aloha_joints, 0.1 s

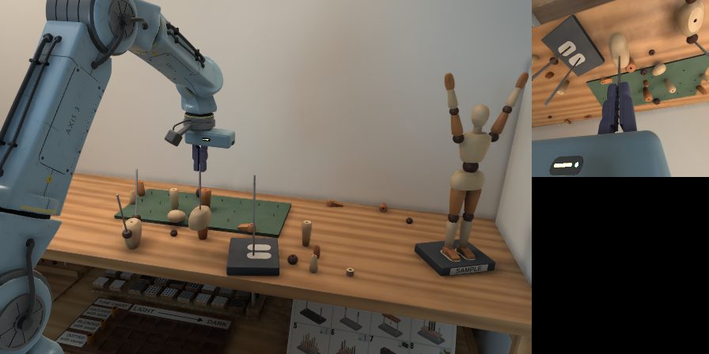R joints 9 30 2 89 -20 73 -27, 592 -65 219, 0 3 -100, 1 100 3, 3. Torso joints 468. Camera -297 -430 541, 91 22 -34, 24 -97 2
[0.158, 0.517, 0.041, 1.554, -0.344, 1.266, -0.469, 0.04, 0.468]

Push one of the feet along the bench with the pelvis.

[0.236, 0.560, 0.039, 1.458, -0.281, 1.332, -0.495, 0.00, 0.468]
